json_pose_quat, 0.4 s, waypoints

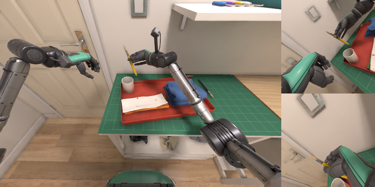R 664 54 211, 19 92 -34, 97 -24 -10, 9, tips 15 34 125, 20 58 126, 3 59 125, -13 63 122, -28 55 110. L 559 230 187, 24 -11 -97, -88 40 -26, 27, tips 15 -26 124, 21 -68 125, 4 -68 125, -13 -68 122, -27 -70 109. Base. Head 0 36. Camera 170 0 456, 68 0 -73, 0 -100 0
{"right": {"position": [0.664, 0.054, 0.211], "rotation": [0.385, -0.663, -0.483, -0.423], "gripper": 0.009, "thumb": [0.015, 0.034, 0.125], "index": [0.020, 0.058, 0.126], "middle": [0.003, 0.059, 0.125], "ring": [-0.013, 0.063, 0.122], "little": [-0.028, 0.055, 0.110]}, "left": {"position": [0.559, 0.230, 0.187], "rotation": [0.071, -0.535, 0.834, -0.112], "gripper": 0.027, "thumb": [0.015, -0.026, 0.124], "index": [0.021, -0.068, 0.125], "middle": [0.004, -0.068, 0.125], "ring": [-0.013, -0.068, 0.122], "little": [-0.027, -0.070, 0.109]}, "base": [0.000, 0.000, 0.000], "head": [0.001, 0.628]}

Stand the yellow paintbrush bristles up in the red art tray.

{"right": {"position": [0.653, 0.081, 0.223], "rotation": [0.445, -0.627, -0.405, -0.495], "gripper": 0.000, "thumb": [0.015, 0.043, 0.122], "index": [0.021, 0.053, 0.124], "middle": [0.004, 0.057, 0.125], "ring": [-0.013, 0.064, 0.122]}, "left": {"rotation": [0.069, -0.535, 0.834, -0.110], "index": [0.021, -0.068, 0.126]}}
